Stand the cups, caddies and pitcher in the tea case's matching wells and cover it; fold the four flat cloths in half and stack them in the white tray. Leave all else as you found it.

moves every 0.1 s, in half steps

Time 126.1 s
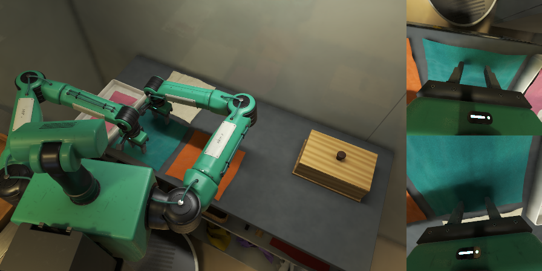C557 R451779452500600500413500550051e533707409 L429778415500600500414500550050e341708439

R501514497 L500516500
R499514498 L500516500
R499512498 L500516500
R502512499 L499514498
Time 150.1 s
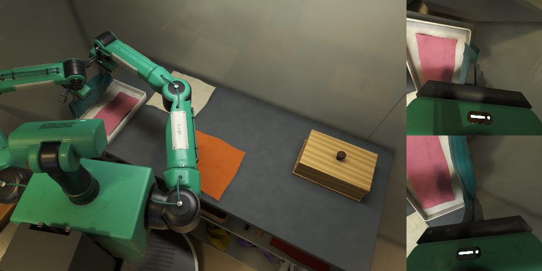C557 R385743493463591520420458543002e476701421 L364743456463591520420458543002e297688415

hold
hold
hold
hold
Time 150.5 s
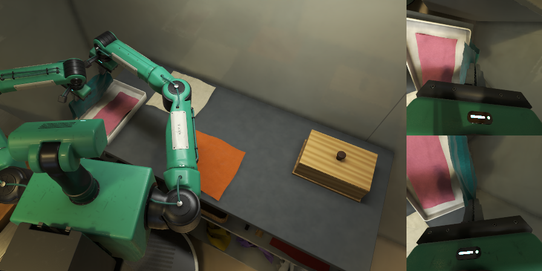C557 R386743493463591520420458543002e476701421 L364743456463591520420458543002e297688415

hold
hold
hold
hold
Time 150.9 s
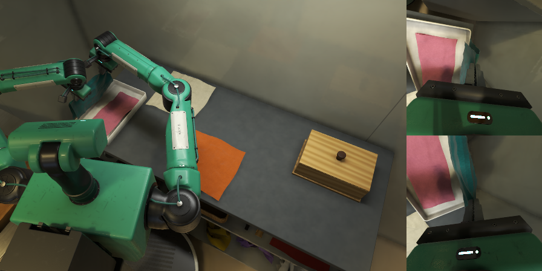C557 R386743493463591520420458543002e477701421 L364743456463591520420458543002e297688415

hold
hold
R501502497 L501502497
R501506497 L499506498
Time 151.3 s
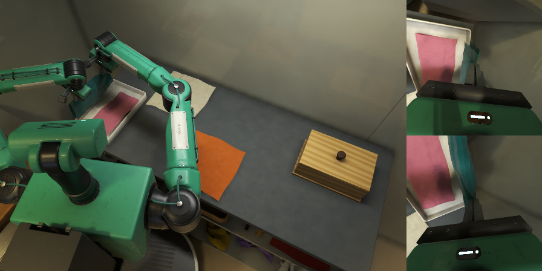C557 R385744493463591520420458543002e476701421 L364743456463591520420458543002e297688415

R499510498501500502500 L500512500501500502500
R498516501 L498516501
R499522503501500502500 L498520501
R498524501 L497524502503500501500
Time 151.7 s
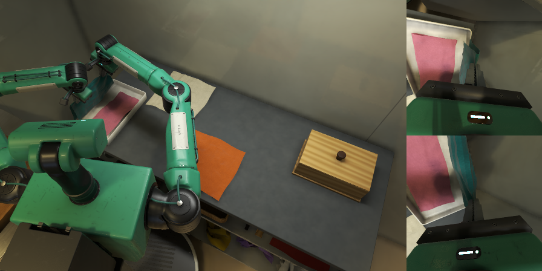C557 R385748494462590520421457543002e476704421 L363748457462590520421457543002e297690416

R498526501501502502500 L497526502
R498526501 L497526502501502502500
R502526499 L498526501
R505526497500502500500 L502526499500502500500
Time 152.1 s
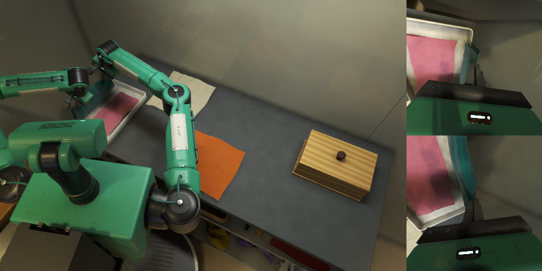C557 R384755495462590521421456544002e476707422 L362754458462590521421456544002e297693416

R512524493 L509522495
R516520488502502499500 L515520491499502498500
R521518488499502498500 L521518488499502498500
R522516487 L520516486499502498500e513502511
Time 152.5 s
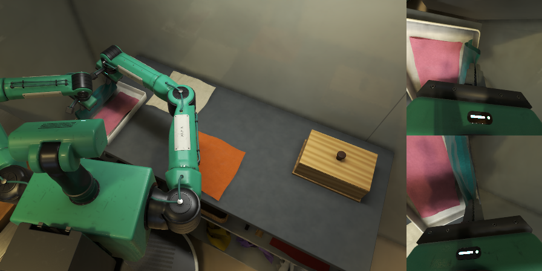C557 R388760493463590521422457545002e480709422 L365759456463590521422457545002e298695418

R522516487499500498500 L520516486
R522516487 L521516488499500498500
R522516487498500497500 L521516488498500497500
R522516487 L521516488
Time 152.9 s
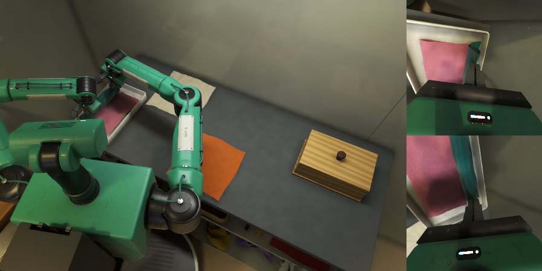C557 R392764490465591520421459546002e485711422 L370763454465591520421459546002e301696420

R520516486499502498500 L521516488499502498500
R522516487499502498500 L521516488499502498500
R522514487498500497500 L522516487498500497500
R521516485 L522516487498500497500
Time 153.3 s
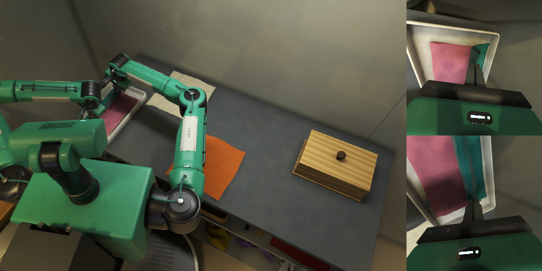C557 R397768488467592519420461547002e490712422 L374767451467592519421461547002e303698423

R522516487499502498500 L521516488
R522516487499502498500 L520516486499500498500
R521514485498500497500 L520514486498502497500
R524514486498500497500 L522512487498502497500
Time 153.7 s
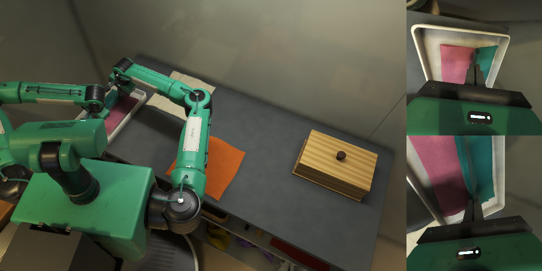C557 R401772485468593519420463548002e495713421 L378771449468593519420463548002e306700425

R524514486498502497500 L523514488498500497500
R526514485498502497500 L525516487498500497500e519504512
R524514486498500497500 L524514486
R524512486498500497500 L521512485498502497500
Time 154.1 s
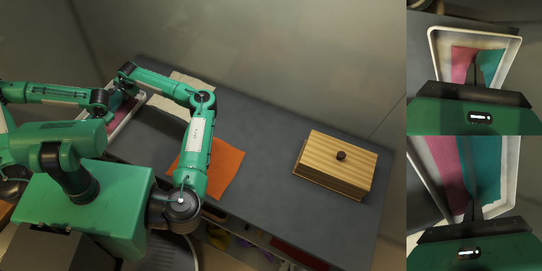C557 R407776482471594517420466549002e499714421 L383775446470594517420466549002e310701427

R524512486 L521512485
R522512487499500498500 L522510487500500496500
R521510485498500497500 L522510487
R521506488 L519508489499500498500
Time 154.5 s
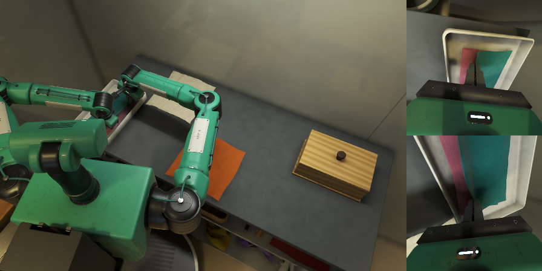C557 R411778480473595516419469549002e503715420 L388778444473595517419468549002e313704429

R514502492499500498500e506498499 L514504492
R509500495e500498500 L509500495499500498500
Re502498499
R502500496
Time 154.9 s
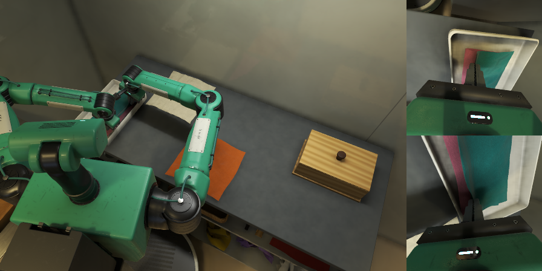C557 R413779479474595516419469550002e505714420 L389778443474595516419469550002e314704430

hold
L503496498
hold
hold
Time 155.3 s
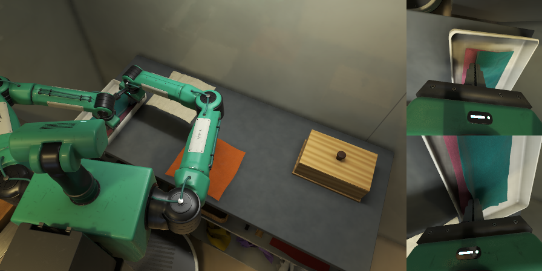C557 R413779479474595516419469550002e505714420 L389778443474595516419469550002e314705430

R501498497500500500513 L501498497500500500513
hold
hold
R502498499
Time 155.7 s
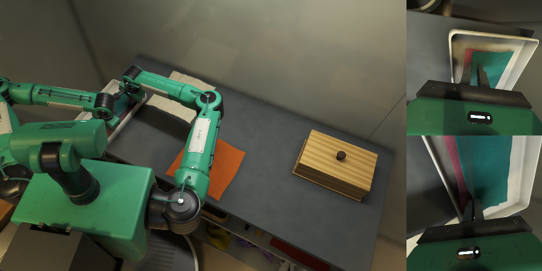C557 R413779479474595516419469550013e505714420 L389778443474595516419469550015e314705430

L502498499
hold
hold
hold
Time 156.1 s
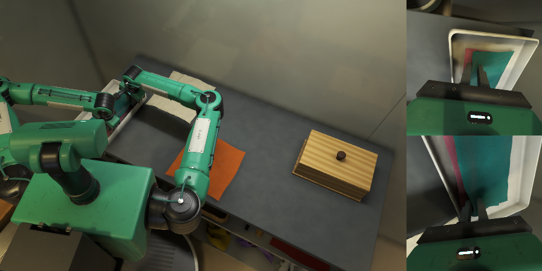C557 R413779479474595516419469550015e505714420 L389778443474595516419469550015e314705430

hold
hold
R502492496 L502492496
R504484495 L504486495
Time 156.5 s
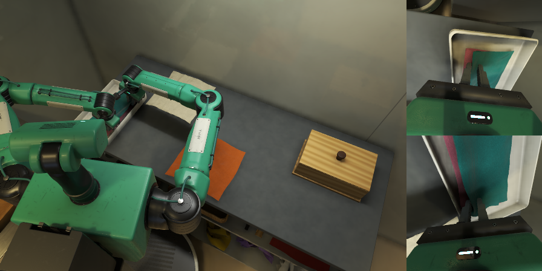C557 R413778479474595516419469550015e505714420 L390777443474595516419470550015e314704430

R509474495 L509476495
R512468493500500500503 L512468493500500500503
R517462490499500498500 L516462488499500498500
R520458486497500495504 L520458483498500497504
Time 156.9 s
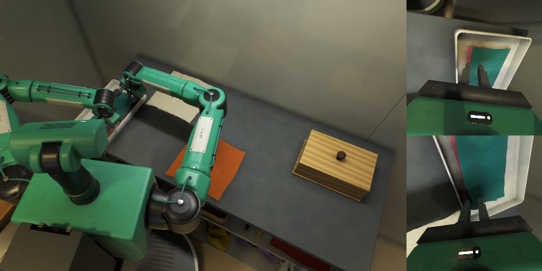C557 R416771478475596515418471550022e508710419 L392770441475596516418471550022e315702430

R522458482496498493500 L524458481496498493500e508478502
R525460483495498491503 L524462478495498491503
R526466485495500491500 L524466481496498493500
R520472486496500493500 L520470483497498495500
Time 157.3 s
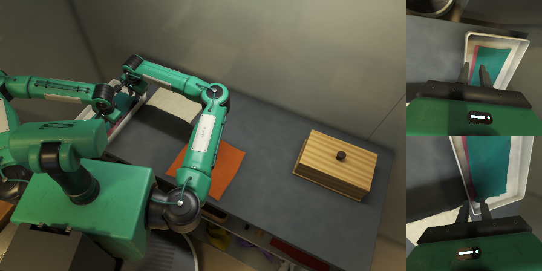C557 R421763474481597512416477550025e510704418 L397762437480597512416477549025e317697430

R513478490498498497500 L514478489497500495500
R508486493499498498500 L508488493
R505494497499500498500 L504494495
hold
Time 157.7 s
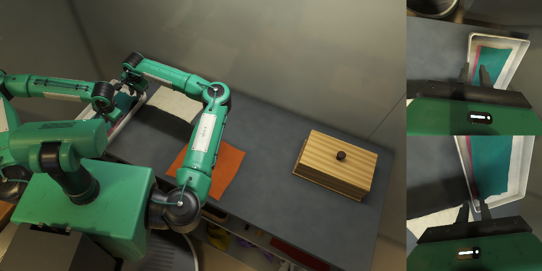C557 R422761473482598510416479550025e511702418 L399760436482598511416479550025e317696430

hold
R501498497
hold
hold
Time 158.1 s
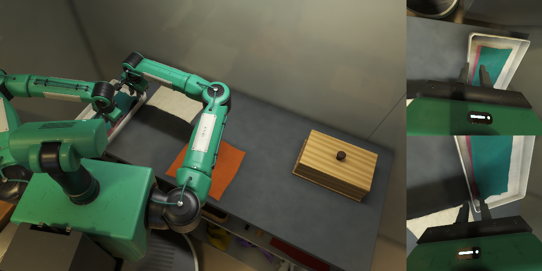C557 R422761473482598510416479550025e511702418 L399760436482598511416479550025e317696430

hold
L500500500
hold
hold
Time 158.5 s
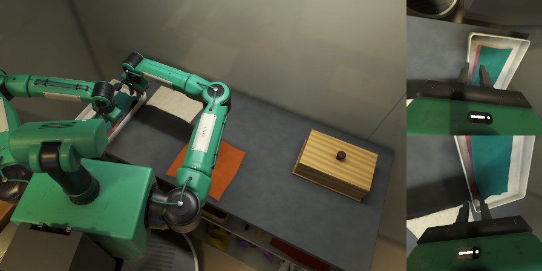C557 R422761473482598510416479550025e511702418 L399760437482598511416479550025e317697430

hold
R508498493 L508498493
R514498489 L514498489499500498500
R527498484499500498500 L526498482
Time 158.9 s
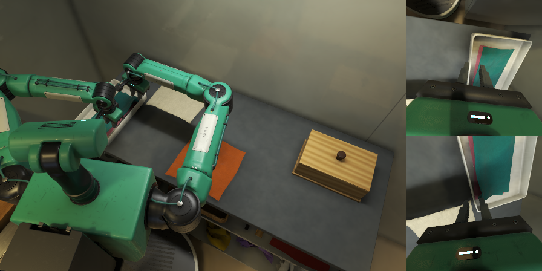C557 R424761472482598510416480550025e512702417 L401760435483598511416480550025e318697431

R538498477499500498503 L537498476499498498503
R550498468498500497500 L550498468496500498500
R561498461498500497500 L562498463496500498503
R569498456498500497500 L570498458498500497500e565498524
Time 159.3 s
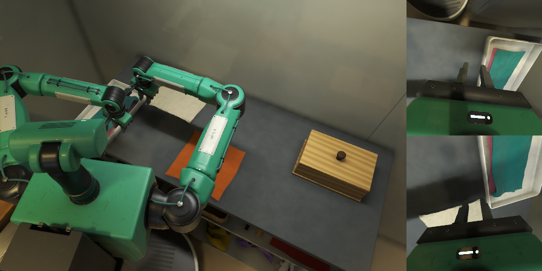C557 R436761465485598509415482550028e523701414 L413760428484598509415482550029e328697435

R577498454497500495500 L576498452499500494500e573498521
R576500452497500495500 L578500451497500495500e575504520
R576502452497500495503 L576502452497500495500e582506516
R576506452494500494500 L576504452497500495503
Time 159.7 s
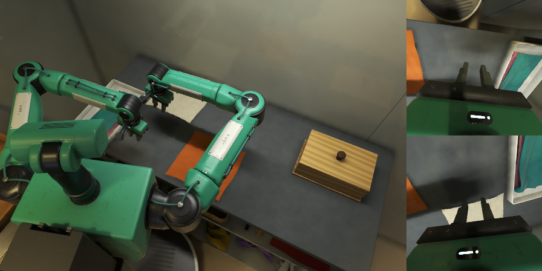C557 R453761455489599507415486550031e538700406 L430761418488599507415486550032e346697439

R576506452 L576506452497500495500
R575508453497500495500 L575508453497500495500
R576508452497500495500 L574508451497500495500
R575508453497498495500e555496448 L575508453497498495500
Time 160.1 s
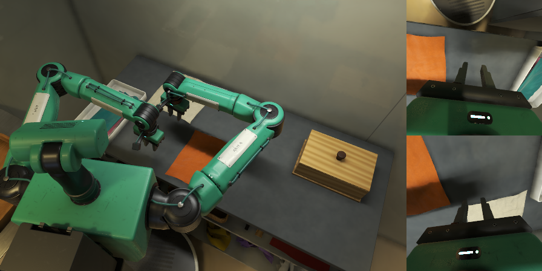C557 R470764444492600505414490550031e552701395 L447763408492600505414490550032e365699441

R575508453497498495500 L576508452497500495500
R573508454497500495500 L574508451497500495500
R573508454497500495503 L574508451499500494500
R573508454497500495500 L573508454499500494500e574508484
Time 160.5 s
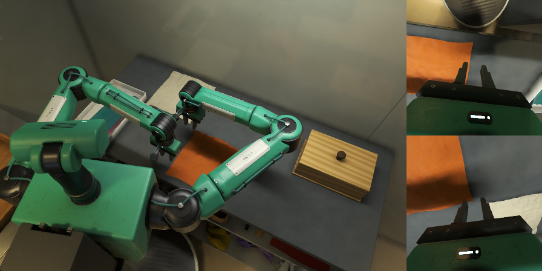C557 R487766434495600503414494550034e564701381 L464765397495600503414494550032e383702438

R573510454497500495500 L573510454497500495500
R573514454497500495500 L571514455497500495500
R569520456497500495500 L569520456497500495500
R563526460497500495500 L564526459
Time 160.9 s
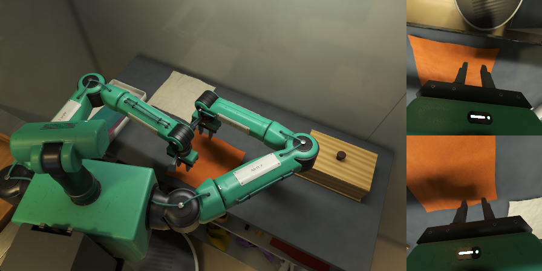C557 R503770425498600501413498550034e574704366 L481769388498600500414498550032e400706433

R556528464e526508445 L556530464500500496500
R544526472 L544526472
R532520479 L532520479
R520514486499500498500 L521514485499500498500
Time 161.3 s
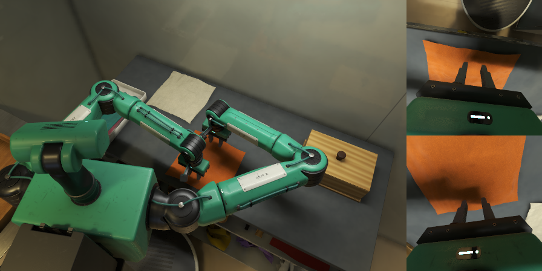C557 R513776419499600500414499550034e578706355 L490775382499600500414499550032e410710428

R511506491 L511508491
R504502495 L502502496
hold
hold
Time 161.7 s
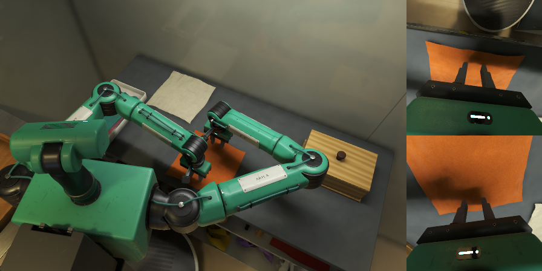C557 R514776418500600500413500550034e579706354 L491776382499600500414500550032e412711427

hold
hold
R496498500 L497498499
R494498501 L496498500
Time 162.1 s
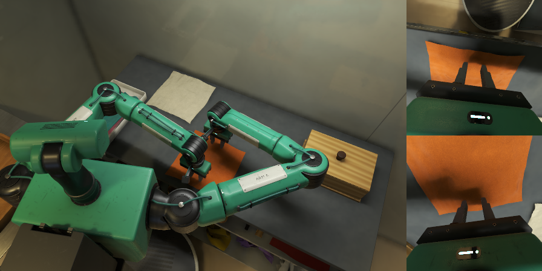C557 R514776419500600500413500550034e579706354 L491776382500600500414500550032e412711427

hold
hold
hold
hold
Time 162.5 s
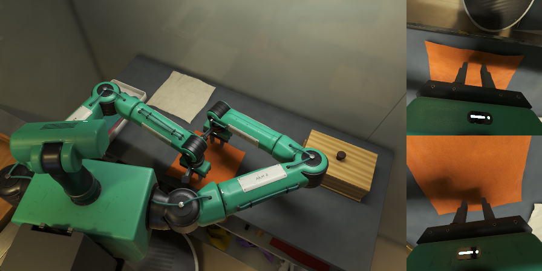C557 R513776419500600500413500550034e579706354 L491776382500600500414500550032e411711428

R497502499 L497502499
R498506501 L498508501
R498510501 L498510501
R498512501 L498512501
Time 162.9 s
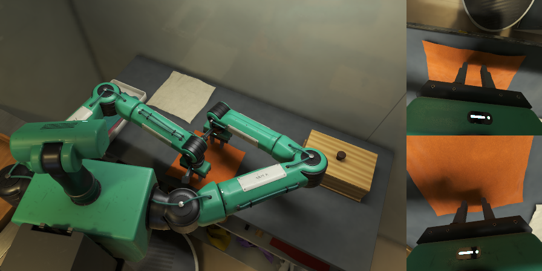C557 R513779419500600500413500550034e579707355 L491778382500600500414500550032e411712428

R498512501 L498516501
R498514501 L498516501
R498516501 L498516501
R499514498 L498514501
